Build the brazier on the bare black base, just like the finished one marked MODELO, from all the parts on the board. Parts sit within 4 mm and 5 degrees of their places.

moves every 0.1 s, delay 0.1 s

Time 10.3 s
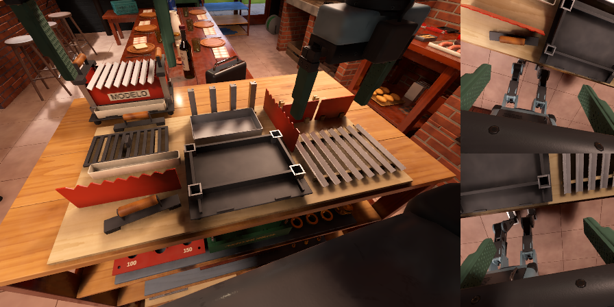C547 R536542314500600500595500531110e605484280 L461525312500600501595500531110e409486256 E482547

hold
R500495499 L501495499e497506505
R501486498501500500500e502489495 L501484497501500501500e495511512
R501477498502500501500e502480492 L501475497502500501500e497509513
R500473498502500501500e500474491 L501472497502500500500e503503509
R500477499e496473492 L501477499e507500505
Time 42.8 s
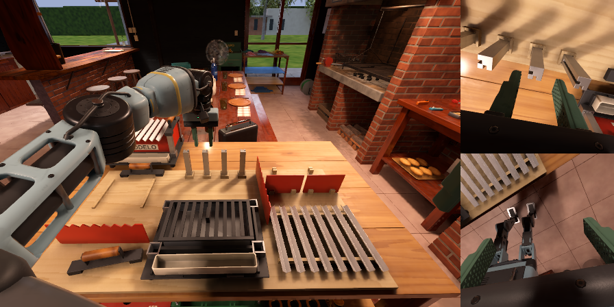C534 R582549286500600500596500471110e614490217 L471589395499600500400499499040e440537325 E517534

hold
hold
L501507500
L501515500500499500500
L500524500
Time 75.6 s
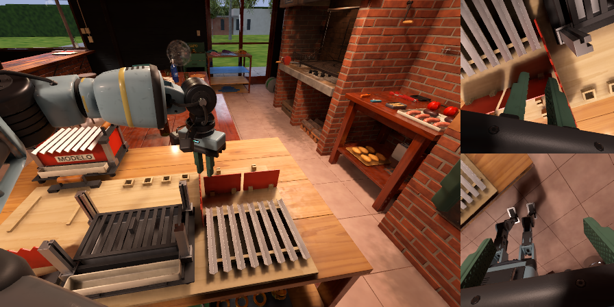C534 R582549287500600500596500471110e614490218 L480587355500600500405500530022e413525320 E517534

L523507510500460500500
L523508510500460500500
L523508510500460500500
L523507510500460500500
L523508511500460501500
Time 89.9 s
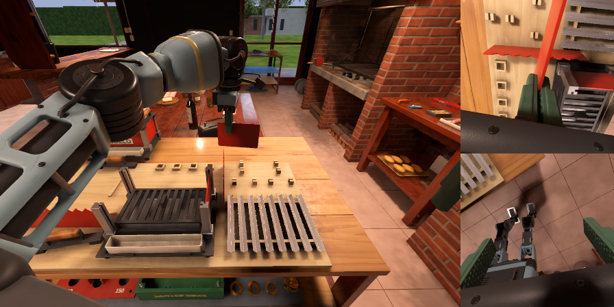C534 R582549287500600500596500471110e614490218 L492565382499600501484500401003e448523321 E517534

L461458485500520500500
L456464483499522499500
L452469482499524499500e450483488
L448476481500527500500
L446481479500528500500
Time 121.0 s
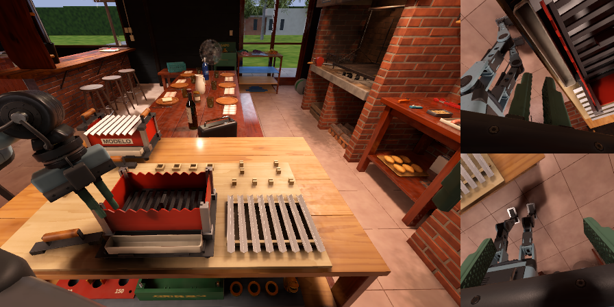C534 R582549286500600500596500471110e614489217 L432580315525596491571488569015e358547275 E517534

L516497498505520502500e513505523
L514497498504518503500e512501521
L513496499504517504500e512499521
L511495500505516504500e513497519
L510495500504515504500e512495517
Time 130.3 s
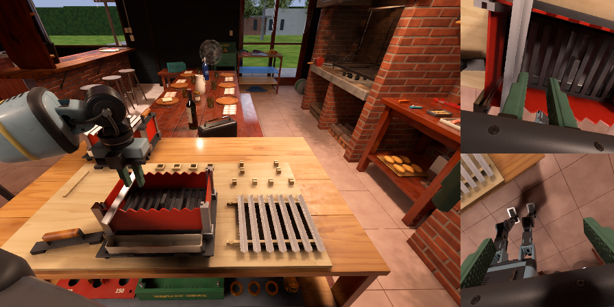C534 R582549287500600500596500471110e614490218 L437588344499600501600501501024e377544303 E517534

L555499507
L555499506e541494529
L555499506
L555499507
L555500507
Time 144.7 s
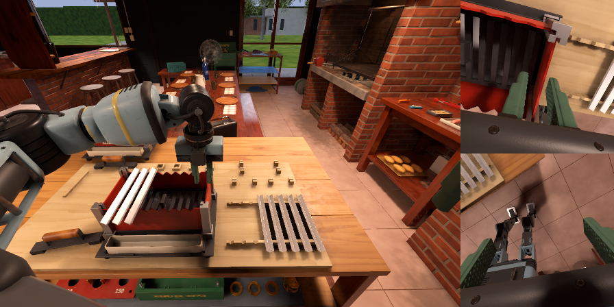C534 R582549287500600500596500471110e614489218 L482589348499600500600501501024e411542322 E517534

L551502506
L550502506
L550504505
L549509505
L546518506
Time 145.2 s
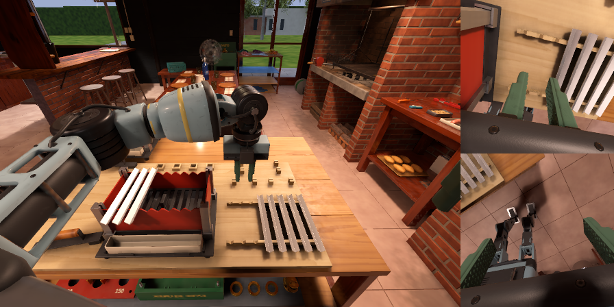C534 R582549287500600500596500471110e614489218 L510591351499600500600501501024e438543325 E517534

L540528505
L530535504
L518538503
L509534502
L503526501
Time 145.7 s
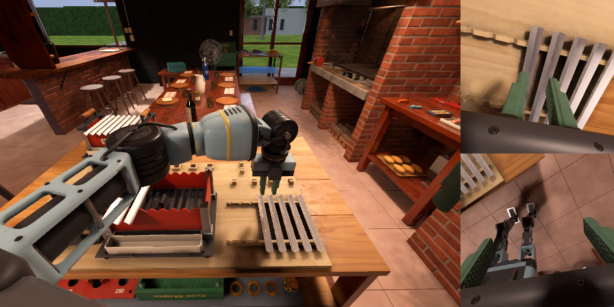C534 R582549287500600500596500471110e614490218 L524607353499600500600501501024e453550324 E517534

L501515500
L500507500
hold
hold
hold
L497505492
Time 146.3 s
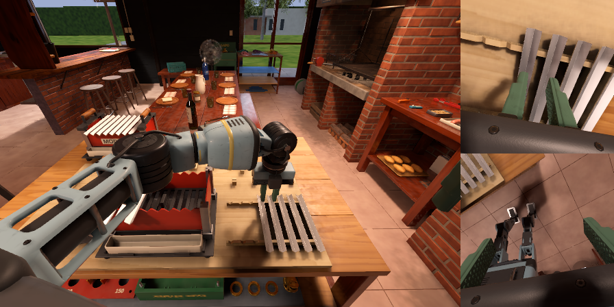C534 R582549287500600500596500471110e614490218 L525613353499600500600501501024e454554323 E517534

L494510483
L492514478
L491515477
L494516482
L497515490
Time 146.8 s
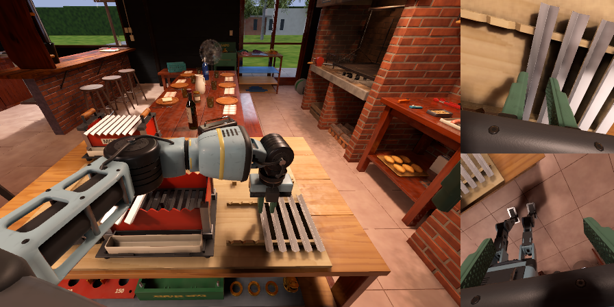C534 R582549287500600500596500471110e614490218 L522619344499600501600501501024e447557324 E517534

L499510496
hold
hold
L500500500500500500476
hold
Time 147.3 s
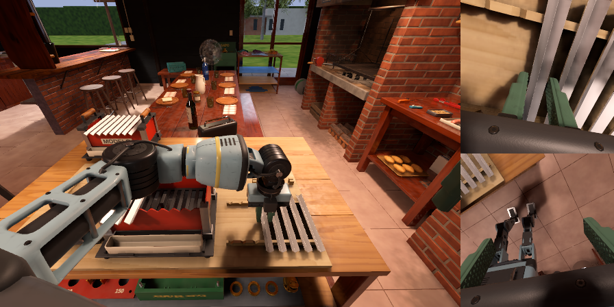C534 R582549287500600500596500471110e614490217 L521623342499600501600501501023e447559324 E517534

hold
hold
L500499500
L500490500
L499478500
L497464500
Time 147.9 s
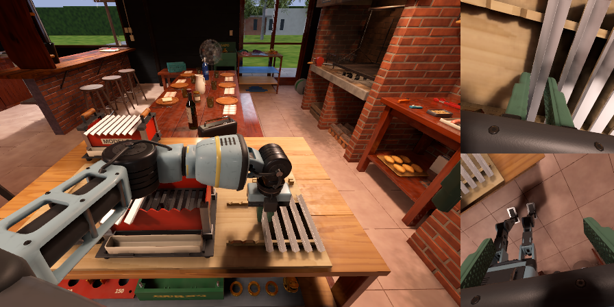C534 R582549287500600500596500471110e614490217 L521621342499600501600501501019e447558324 E517534

L493455500
L487451500
L480453500
L471458501
L463464501
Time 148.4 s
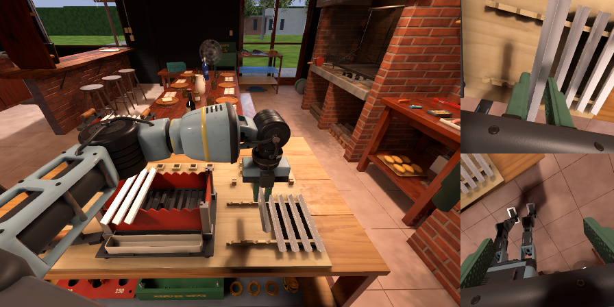C534 R582549287500600500596500471110e614490218 L515598342500600501600500501019e440546326 E517534

L456473500
L451480500e455489495
L449488501e453493492
L447494501
L447499501
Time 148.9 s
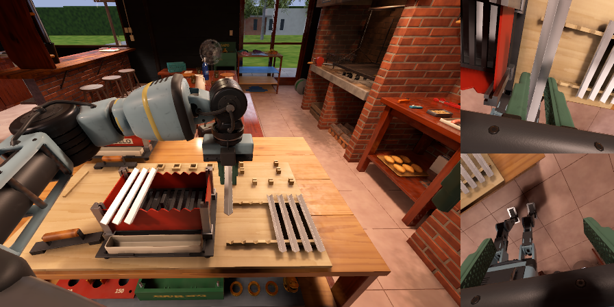C534 R582549287500600500596500471110e614490217 L488584342500600501600500501019e412540322 E517534

L447501501
L447501501
L447500501
L447501501
L450502500
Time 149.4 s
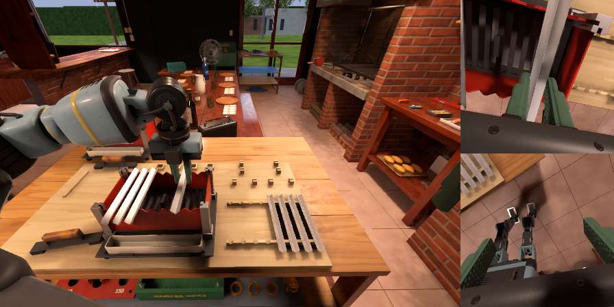C534 R582549287500600500596500471110e614490217 L462584343500600501600500501019e392542313 E517534

L460508500e471502478
L474515501
L487518501
L497516500
L500510500
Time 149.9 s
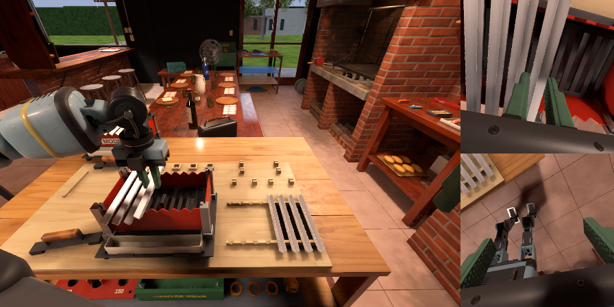C534 R582549286500600500596500471110e614490217 L443590343499600500600500501019e378545303 E517534

hold
hold
L500500500500500500510
L500500500500500500505
hold
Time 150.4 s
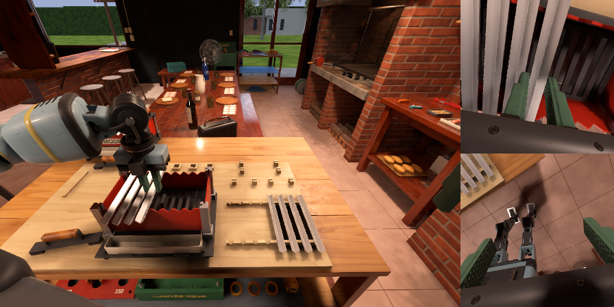C534 R582549286500600500596500471110e614490217 L443592343499600500600501501029e378545303 E517534

hold
L501499500
L503491500
L508484501
L524488503
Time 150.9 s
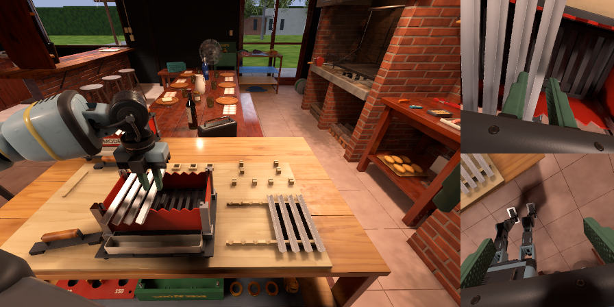C534 R582549286500600500596500471110e614490217 L445588343499600501600501501024e379544304 E517534

L540496505
L549501506
L551502506e541496525
L551502505e543495522
L551501505
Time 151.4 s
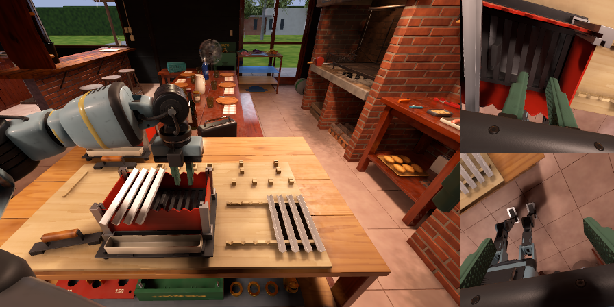C534 R582549286500600500596500471110e614490217 L467588346499600500600501501024e394543315 E517534

L551503506
L551503506
L551502506
L551501506
L551502505
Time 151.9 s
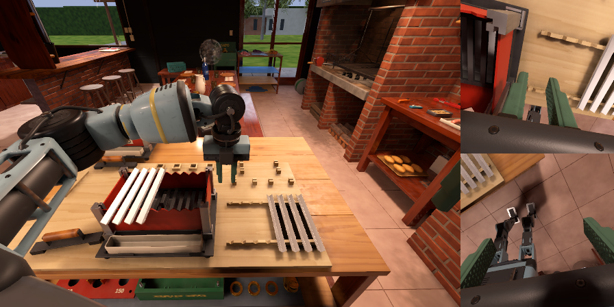C534 R582549287500600500596500471110e614489218 L498589349499600500600501501024e426542325 E517534

L552503505
L551506506
L549511506
L544521506
L537531505
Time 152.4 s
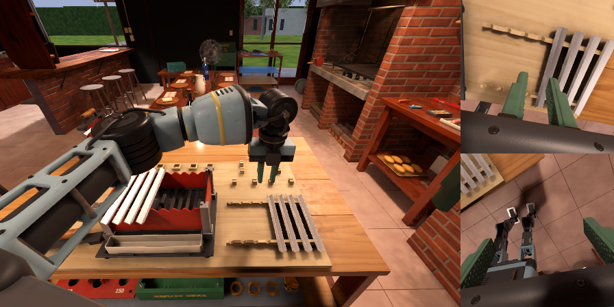C534 R582549287500600500596500471110e614489218 L523593352499600500600501501024e450543324 E517534

L525538504
L514538503
L506531502
L502521501
L500511500
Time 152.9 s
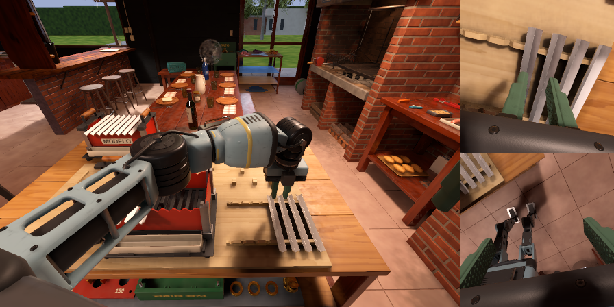C534 R582549287500600500596500471110e614490218 L533612353499600500600501501024e464553320 E517534

hold
hold
L500500501
hold
hold
L497505491
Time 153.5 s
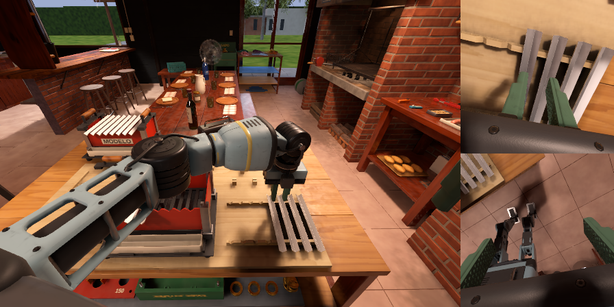C534 R582549287500600500596500471110e614490218 L533613354499600501600501501024e464554320 E517534

L494510483
L492515478
L492516476
L494516482
L497514491
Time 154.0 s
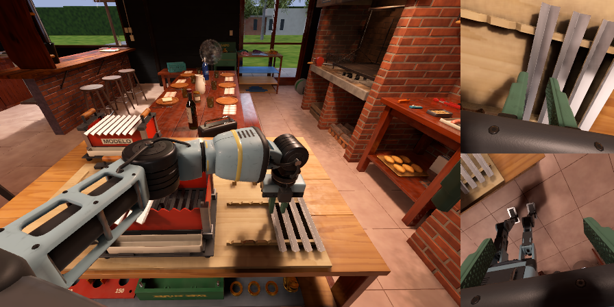C534 R582549287500600500596500471110e614490218 L530619345499600501600501501024e457557322 E517534

L499510496
L500504499
hold
L500500500499500500476
hold
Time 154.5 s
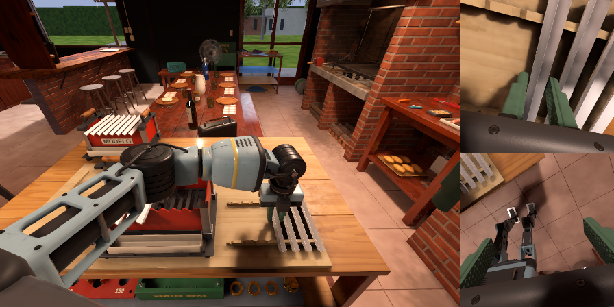C534 R582549287500600500596500471110e614490218 L530623342499600501600501501023e456559322 E517534

L500500500500500500500
hold
L500498500
L500490500
L499478500
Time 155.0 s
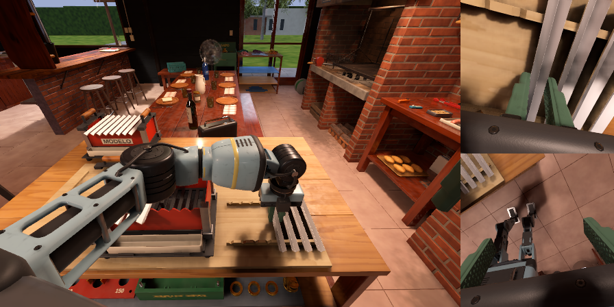C534 R582549287500600500596500471110e614490218 L530622342499600500600501501019e456558322 E517534

L497464500
L493454500
L486450501
L479452500
L470458500
